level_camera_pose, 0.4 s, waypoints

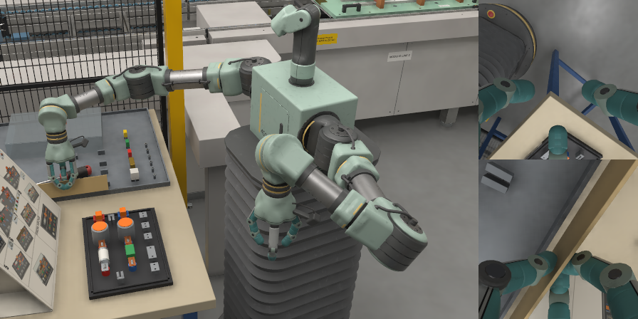R -517 1105 1492, 6 98 -18, 26 -19 -95, 0, tips 0 -9 146, 5 4 146, -5 4 146. L 95 868 968, 0 100 0, -7 0 -100, 47, tips 0 32 146, 27 -16 146, -27 -16 147. Base. Camera 2027, 1 56 83, 100 -3 0
R371776623506598482526481405000t500500500i500500500m500500500 L524717492500600500493500400047t500500500i500500500m500500500 B500500500

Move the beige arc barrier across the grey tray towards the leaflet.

R371779623506598482526481405025t500523485i474484477m526484476 Li501500501
